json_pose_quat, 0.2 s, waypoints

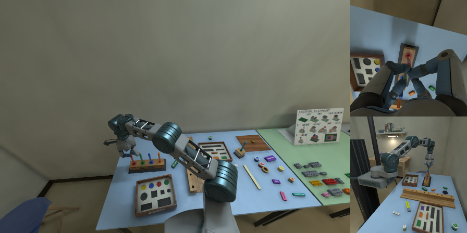R 491 409 925, 0 1 -100, 85 -53 0, 0, tips 0 -8 157, 21 0 124, 0 8 156, -21 0 125. Base. Camera 25 155 1570, 79 -6 -61, -8 -100 0
{"arm": {"position": [0.491, 0.409, 0.925], "rotation": [0.004, -0.876, -0.482, -0.004], "gripper": 0.000, "thumb": [0.000, -0.008, 0.157], "index": [0.021, 0.000, 0.124], "middle": [0.000, 0.008, 0.156], "ring": [-0.021, 0.000, 0.125]}, "base": [0.000, 0.000, 0.000]}

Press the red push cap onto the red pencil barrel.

{"arm": {"position": [0.491, 0.408, 0.911], "rotation": [0.002, -0.876, -0.483, -0.001], "index": [0.021, 0.000, 0.125], "middle": [0.000, 0.001, 0.154]}}
